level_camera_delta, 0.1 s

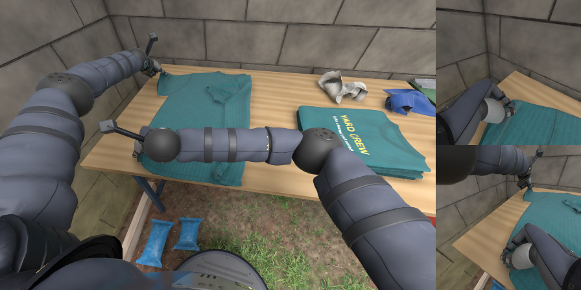R -248 406 314, -61 79 -4, -6 0 100, 0, tips 17 37 125, 17 50 125, 7 45 63, -10 43 56, -22 42 51. L -263 396 788, 46 75 46, 71 0 -70, 0, tips 17 -39 125, 16 -52 126, 6 -45 63, -10 -43 56, -22 -42 51. Base. Head 15 50. Camera 1247, 0 77 64, 100 0 0

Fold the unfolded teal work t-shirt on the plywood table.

R503498499t502534483i507468481m500500500r500500500l501499501 L505496499500502502501t503467483i507534482m500501501r500500500l501501501 B500500500
